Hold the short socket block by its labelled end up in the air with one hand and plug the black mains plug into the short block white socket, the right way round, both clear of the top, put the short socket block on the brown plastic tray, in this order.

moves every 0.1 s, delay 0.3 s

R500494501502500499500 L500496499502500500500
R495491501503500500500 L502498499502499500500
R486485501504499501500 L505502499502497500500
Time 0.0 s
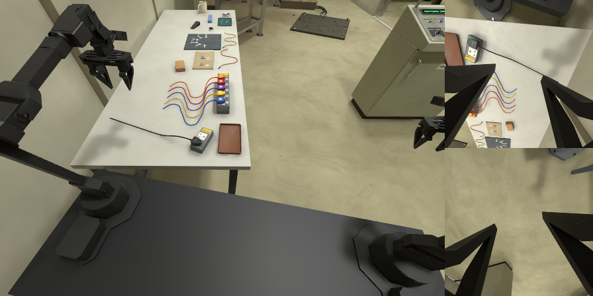C552 R676628351498600497402499520066 L416595389500600499402500520066

R471482504505499504500 L511509499501493500500
R454481506505498508500 L517516499501489500500
R438482510505497513500 L524523500501485500500
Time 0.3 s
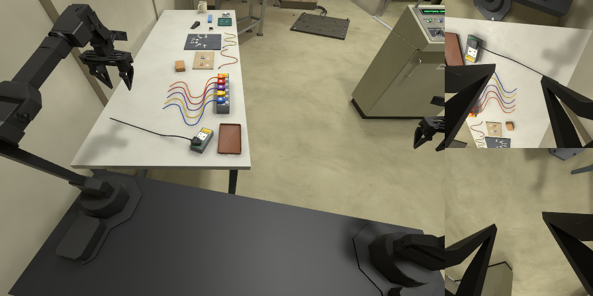C552 R675628351498600497402499520066 L416595389500600499402500520066

R425484513504496517500 L531529501502481501500
R417488517503496520500 L535533501502479501500
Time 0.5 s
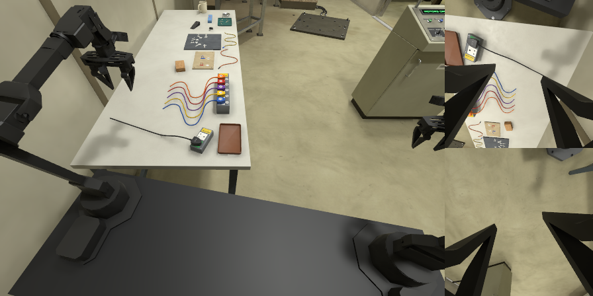C552 R673628352496600498402497520066 L417596389500600499401500517066

R413495520501496521500 L538535501502478501500
R412496522501495522500 L539536500501479501500
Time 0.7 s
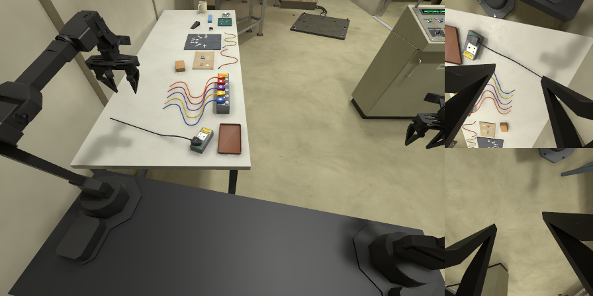C552 R665626353490600499402491519066 L420599389499600499400500509066

R412496523502495522500 L539536500501478500500
R413493523503495522500 L539536500501478500500
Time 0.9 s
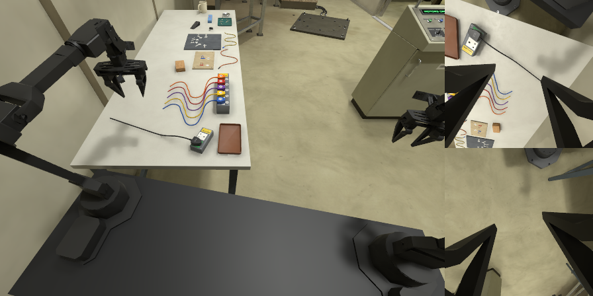C552 R653625356480598499403481517066 L425604389499600500400499497066

R413490523504496521500 L539536501502478501500
R413487523504496521500 L539536501502478501500
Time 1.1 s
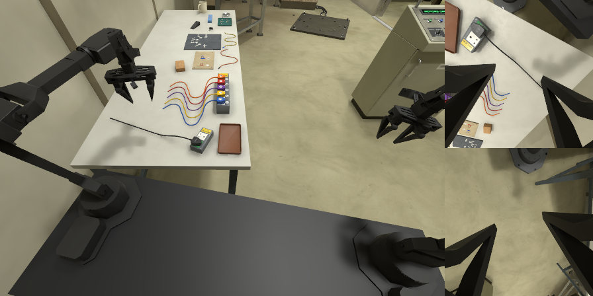C552 R640625359469595500406470515066 L431609389498600501401499484066

R413486523504496522500 L539536501501478501500
R412486522504496522500 L539536500501478500500
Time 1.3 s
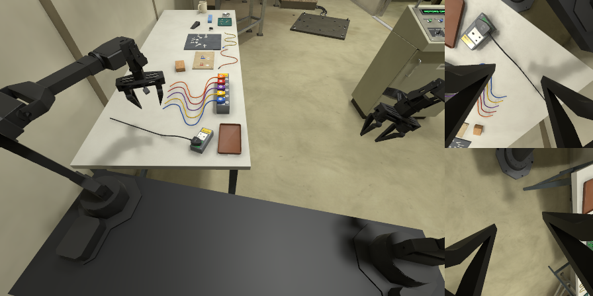C552 R627625362458591499410459513066 L437615389498600501404499471066

R411486522504496522500 L539536500502478500500
R411486521504496522500 L539534501502479500500
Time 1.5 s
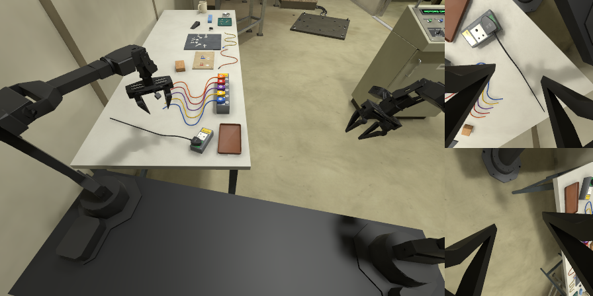C552 R614624365449586499414449510066 L443620390498600502409498459066

R412486521504496522500 L540532502502479499500
R413487521504496522500 L539530503502480499500
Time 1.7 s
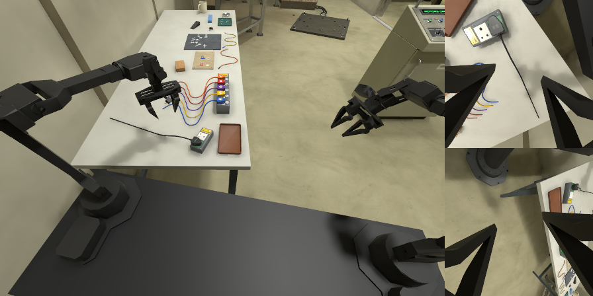C552 R601623368439580498421440508066 L448626390497600501415498448066

R413487521504496523500 L537527504503480499500
R412487521504496523500 L535525504503482499500
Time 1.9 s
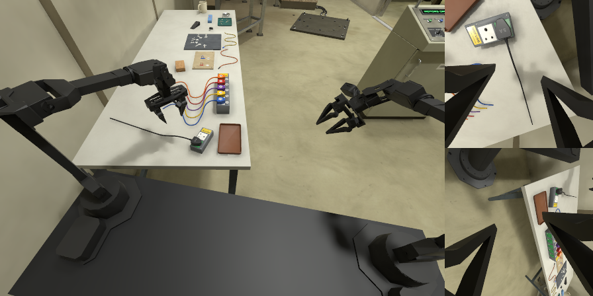C552 R588621371431572498428431506066 L454631390497600502422499437066

R411486520504496523500 L533523504502483499500
R414486518503497522500 L530521504502484499500
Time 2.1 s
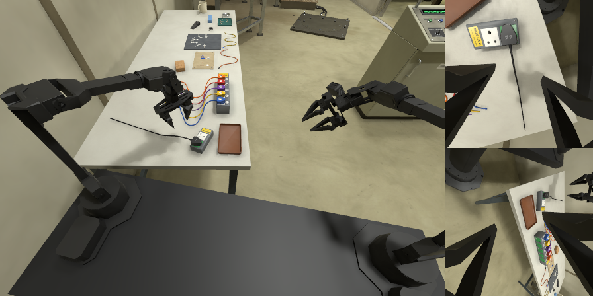C552 R575620374423564497436423504066 L460637390496600502430498429066

R422485516503497520500 L528518504502486499500
R436485513503498517500 L524514504502489498500
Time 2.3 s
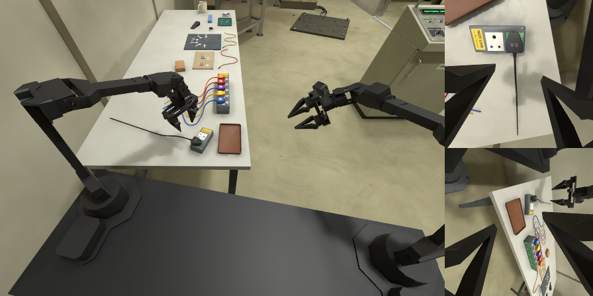C552 R562620377417555496445416501066 L465641390496600502438499421066

R453486510503498513500 L519509504502492498500
R469488507 L514504503
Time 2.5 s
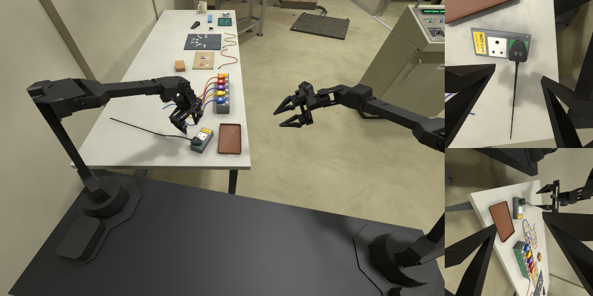C552 R549619380411545495455411500066 L469645390495600502446499416066

R483489505 L510500503
hold
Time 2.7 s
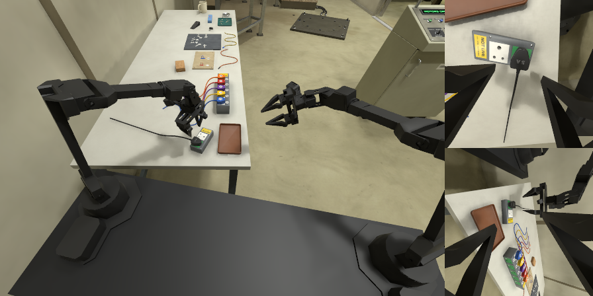C552 R538618382407537494463407499066 L472649390495600502452499412066

R496489503502500503500
hold
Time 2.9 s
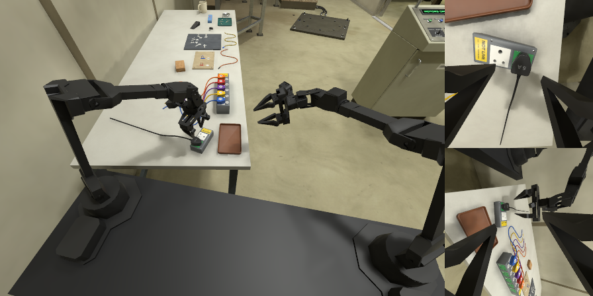C552 R533617382406533493467405498066 L474650391495600502455500410066

hold
R498490501 L502498502501499499500
